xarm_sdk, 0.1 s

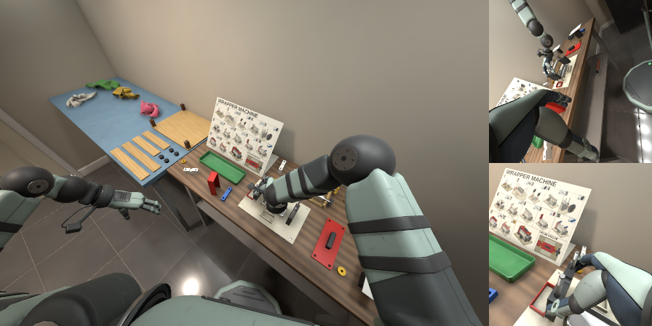R 528 18 107, 26 50 -83, 90 -44 2, 70, tips 13 -1 105, 20 82 106, 5 81 105, -8 36 47. L 298 395 186, 0 0 -100, -42 91 0, 81, tips 13 9 104, 20 -88 105, 5 -89 105, -8 -34 55. Base. Camera 130 18 711, 65 12 -75, 18 -98 0
right.set_servo_cartesian([528.0, 18.3, 106.6, 178.4, -34.3, 65.1])
right.set_gripper_position(742)
right.move_thumb(12.5, -1.5, 104.6)
right.move_index(19.6, 81.6, 105.6)
right.move_middle(5.1, 81.4, 105.3)
right.move_ring(-8.4, 36.4, 46.6)
left.set_servo_cartesian([297.8, 395.4, 185.6, -179.9, 0.0, -155.2])
left.set_gripper_position(850)
left.move_thumb(12.7, 8.9, 103.7)
left.move_index(19.9, -87.6, 104.5)
left.move_middle(5.4, -88.7, 105.4)
left.move_ring(-8.4, -33.9, 55.3)
base.move(0.0, 0.0, 0.0)

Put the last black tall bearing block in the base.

right.set_servo_cartesian([528.5, 17.2, 83.8, 178.3, -34.4, 65.1])
right.set_gripper_position(584)
right.move_thumb(14.0, 33.7, 101.7)
right.move_index(18.7, 63.7, 106.6)
right.move_middle(5.4, 63.2, 103.3)
right.move_ring(-8.4, 36.5, 46.6)
left.set_servo_cartesian([298.1, 395.2, 185.5, -179.9, -0.1, -155.2])
left.move_thumb(12.7, 8.8, 104.1)
left.move_middle(5.3, -88.5, 105.3)
left.move_ring(-8.4, -33.9, 54.6)
base.move(0.1, -0.1, 0.0)
